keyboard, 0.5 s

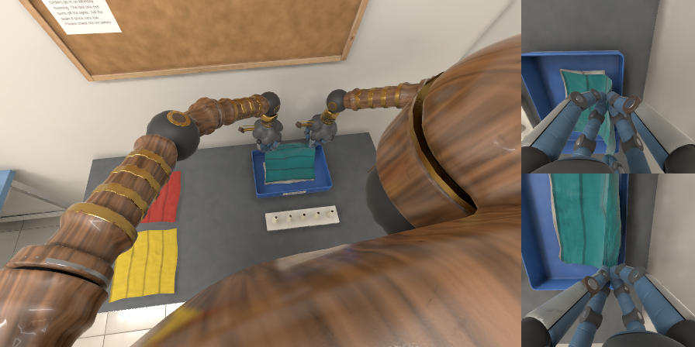R 243 913 592, -14 99 -2, 63 10 77, 1, tips 0 -7 182, 11 3 180, 3 13 183, -8 2 183. L 29 900 571, 0 100 0, -77 0 63, 0, tips 0 9 182, 13 -3 180, 2 -10 182, -11 0 181. Base. Head -28 64. Camera 1861, 0 90 43, 100 0 0

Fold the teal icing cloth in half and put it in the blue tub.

R> d2 f6 s24 i3 j1 x1 L> d3 f9 s24 i3 j1
